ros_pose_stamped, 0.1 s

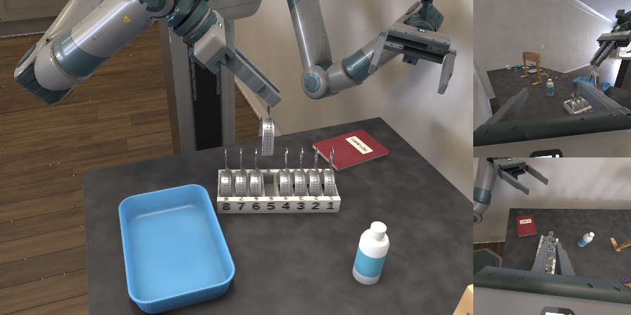R 669 -169 251, 30 62 -72, 92 -40 4, 19. L 695 132 229, 63 -76 -12, -76 -65 12, 128. Camera 1252 -527 633, -71 35 -61, 45 89 -1
right_pose: {position: {x: 0.6686, y: -0.1685, z: 0.2506}, orientation: {x: -0.771, y: -0.515, z: -0.323, w: 0.188}}
right_gripper: {position: 0.0188}
left_pose: {position: {x: 0.6949, y: 0.1318, z: 0.2286}, orientation: {x: 0.695, y: -0.278, z: 0.583, w: 0.316}}
left_gripper: {position: 0.1280}

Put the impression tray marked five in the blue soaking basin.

right_pose: {position: {x: 0.6688, y: -0.1938, z: 0.2482}, orientation: {x: -0.740, y: -0.585, z: -0.299, w: 0.146}}
right_gripper: {position: 0.0000}
left_pose: {position: {x: 0.6950, y: 0.1316, z: 0.2285}, orientation: {x: 0.694, y: -0.278, z: 0.584, w: 0.317}}
